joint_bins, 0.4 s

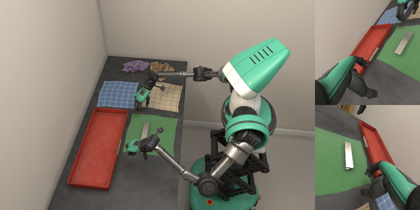R joints 56 33 -41 82 68 -72 -24, 590 -138 929, 0 0 -100, 61 79 0, 42, tips 15 18 125, 23 75 125, 6 75 126, -10 40 66, -22 39 59. L joints 42 37 -15 101 51 -87 -3, 556 245 994, -1 0 -100, -90 45 1, 80, tips 15 2 125, 23 -92 125, 6 -93 125, -10 -40 67, -21 -39 59. Torso joints 276. Base. Camera 352 1015 2229, 9 -67 -74, -99 -12 0

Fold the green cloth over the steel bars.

138 115 126 102 135 126 103 109 128 128 128 128 128 128 128 128 128 128 128 128 128 128 128 148 109 110 93 139 136 87 178 128 121 128 128 132 128 128 132 128 128 128 128 128 128 128 128 128 128 128
